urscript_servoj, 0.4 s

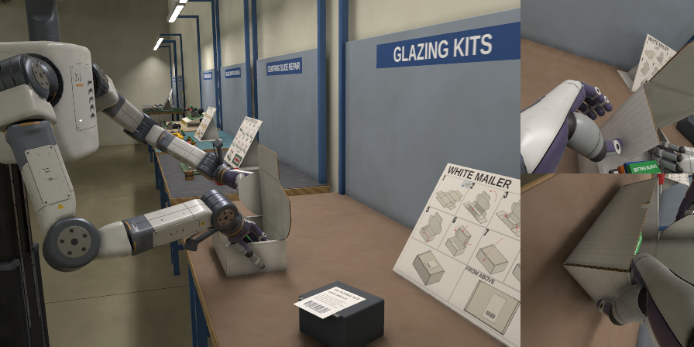R joints 16 18 -33 92 46 -54 -86, 543 -47 26, 61 3 -79, -15 99 -8, 4, tips 15 36 124, 21 54 125, 4 55 124, -12 55 121, -28 54 109. L joints 25 61 -56 100 8 2 122, 543 194 146, 20 -89 -41, -98 -21 -2, 45, tips 15 -16 124, 21 -76 125, 4 -76 125, -13 -77 122, -27 -78 109. Torso joints 848. Base. Camera 522 -1240 480, 2 98 -18, 100 -3 -3
servoj([0.2874, 0.3081, -0.5780, 1.6078, 0.8012, -0.9480, -1.5058]) # right
rq_move(245) # right
set_thumb([0.015, 0.036, 0.124]) # right
set_index([0.021, 0.054, 0.125]) # right
set_middle([0.004, 0.055, 0.124]) # right
set_ring([-0.012, 0.055, 0.121]) # right
set_little([-0.028, 0.054, 0.109]) # right
servoj([0.4280, 1.0633, -0.9822, 1.7529, 0.1415, 0.0433, 2.1365]) # left
rq_move(135) # left
set_thumb([0.015, -0.016, 0.124]) # left
set_index([0.021, -0.076, 0.125]) # left
set_middle([0.004, -0.076, 0.125]) # left
set_ring([-0.013, -0.077, 0.122]) # left
set_little([-0.027, -0.078, 0.109]) # left
set_torso([0.848])
set_base([0.000, 0.000, 0.0000])

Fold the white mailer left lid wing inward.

servoj([0.2889, 0.3009, -0.5823, 1.5767, 0.8030, -0.9394, -1.5142]) # right
rq_move(254) # right
set_thumb([0.018, 0.062, 0.112]) # right
set_index([0.020, 0.041, 0.119]) # right
set_middle([0.005, 0.050, 0.122]) # right
set_ring([-0.012, 0.052, 0.121]) # right
set_little([-0.027, 0.053, 0.108]) # right
servoj([0.4407, 1.0378, -0.9882, 1.7514, 0.1371, 0.0200, 2.1285]) # left
rq_move(151) # left
set_thumb([0.016, -0.024, 0.123]) # left
set_index([0.021, -0.072, 0.125]) # left
set_middle([0.004, -0.074, 0.124]) # left
set_ring([-0.013, -0.074, 0.122]) # left
set_little([-0.027, -0.076, 0.109]) # left
set_base([0.000, 0.000, 0.0005])
